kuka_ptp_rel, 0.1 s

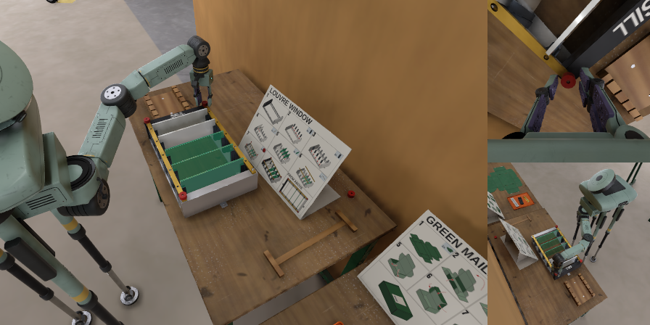R joints -64 103 82 55 84 104 141, 751 379 117, -1 0 -100, -72 69 1, 38. Torso joints 608. Base. Camera 392 -671 871, 32 61 -72, 88 -47 0

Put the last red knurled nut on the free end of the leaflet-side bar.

PTP_REL {A1 0.73, A2 1.10, A3 -0.30, A4 -1.46, A5 -0.36, A6 1.04, A7 0.51}
